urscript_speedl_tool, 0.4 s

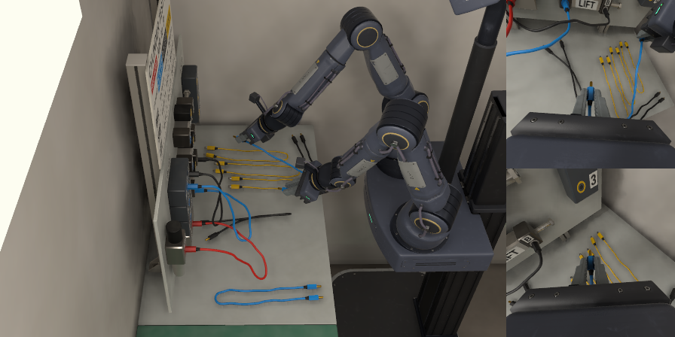R -31 1312 1453, -60 73 33, 53 5 84, 13. L 109 1321 1241, -60 71 38, 33 -22 92, 13. Base. Camera 1466, 0 71 71, 100 0 0

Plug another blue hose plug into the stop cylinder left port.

speedl(in_tool([0.003, -0.160, -0.084, 0.36, 0.00, -0.23]), a=5) # right
rq_move(254) # right
speedl(in_tool([0.063, -0.192, -0.122, 0.25, 0.10, -0.21]), a=5) # left
rq_move(255) # left
set_base([0.000, 0.000, 0.000])
